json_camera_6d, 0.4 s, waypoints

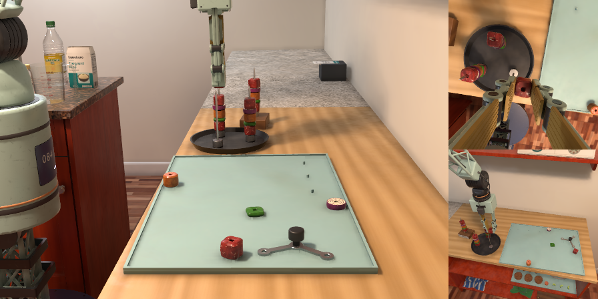R -14 -188 1352, 4 96 28, -4 28 -96, 29. Base. Camera 1308, -3 -95 -30
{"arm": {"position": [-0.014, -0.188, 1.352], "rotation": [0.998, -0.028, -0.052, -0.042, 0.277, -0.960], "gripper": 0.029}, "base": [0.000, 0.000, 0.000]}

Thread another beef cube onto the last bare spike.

{"arm": {"position": [-0.023, -0.194, 1.375], "rotation": [0.998, -0.008, -0.066, -0.060, 0.304, -0.951], "gripper": 0.026}, "base": [0.000, 0.000, 0.000]}
